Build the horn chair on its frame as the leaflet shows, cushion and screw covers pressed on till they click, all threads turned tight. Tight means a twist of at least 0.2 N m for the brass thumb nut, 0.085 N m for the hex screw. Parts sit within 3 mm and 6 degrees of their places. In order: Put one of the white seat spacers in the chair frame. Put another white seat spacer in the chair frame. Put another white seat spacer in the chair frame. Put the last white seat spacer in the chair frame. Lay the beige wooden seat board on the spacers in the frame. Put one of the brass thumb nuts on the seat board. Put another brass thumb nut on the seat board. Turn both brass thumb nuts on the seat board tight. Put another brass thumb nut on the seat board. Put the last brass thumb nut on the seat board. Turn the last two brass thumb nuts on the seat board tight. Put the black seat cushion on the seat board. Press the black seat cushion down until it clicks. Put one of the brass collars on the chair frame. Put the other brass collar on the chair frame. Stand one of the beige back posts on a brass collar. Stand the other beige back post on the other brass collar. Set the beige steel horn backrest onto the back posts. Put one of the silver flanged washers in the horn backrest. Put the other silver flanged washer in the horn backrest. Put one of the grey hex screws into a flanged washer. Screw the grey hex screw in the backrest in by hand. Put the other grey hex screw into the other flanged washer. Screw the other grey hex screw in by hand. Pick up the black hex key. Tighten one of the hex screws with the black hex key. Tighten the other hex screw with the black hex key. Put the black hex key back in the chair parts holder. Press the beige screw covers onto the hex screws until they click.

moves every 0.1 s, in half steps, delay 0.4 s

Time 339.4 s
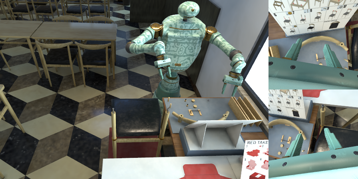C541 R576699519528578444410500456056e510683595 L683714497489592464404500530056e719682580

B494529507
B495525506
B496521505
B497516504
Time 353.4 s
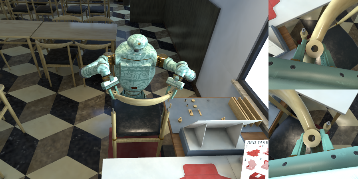C541 R482721483540582460429501430035e419716549 L573722488465583456421499561035e625721558

R495514467496502501500 L497512463496500499500
R495512469 L497512467
R495508479 L499506480498500500500
hold
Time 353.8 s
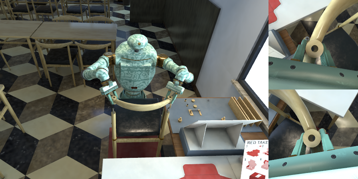C541 R482724475541582460429501430035e423718547 L572725480465583456421499561035e620723554

hold
hold
hold
R498502502 L502502502
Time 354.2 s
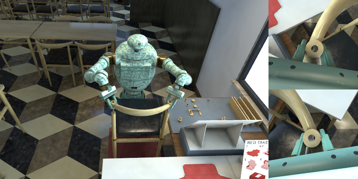C541 R481727469541582459428501430035e426719545 L571728474465582455421500562035e616724552

R498506502 L502506502
R498508502 L502506502
R498508502 L502506502
R498508502 L501508504
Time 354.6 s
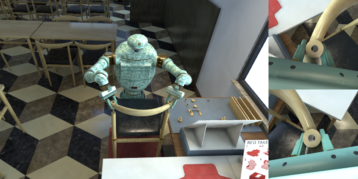C541 R481727470541581459428500430035e426720545 L571728474465582455421500562035e617724552

R499510504 L501508504
R499494504500500500500 L502494502
hold
R499488504
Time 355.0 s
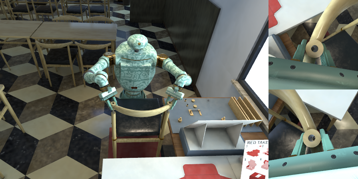C541 R481729469541581458428500430035e425721545 L571730474465582455421500562035e617726552

hold
hold
hold
R499496504
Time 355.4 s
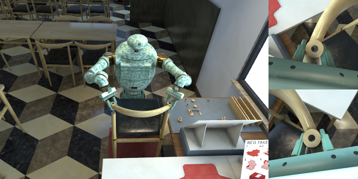C541 R481729470540582458428500430035e426721545 L571730474465582455421500562035e617725552

R499500504 L501500504
R499506504 L501506504
R499508504 L502508502
R499508504 L502508502
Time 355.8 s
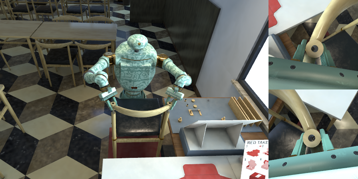C541 R481729469541582459428500430035e426721545 L571730474465582455421500562035e617725552

R499508504 L501508504
R499508504 L501508504
R499506504 L501508504
R499508504 L502506502
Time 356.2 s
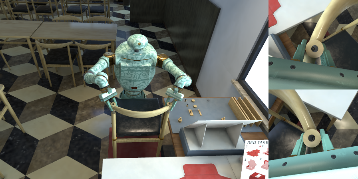C541 R481731469540581458428500430035e425722546 L571732474465582455421500562035e617727553

R499508504 L502506502
R497508504 L501508504
R499508504 L501508504
R499508504 L502508502
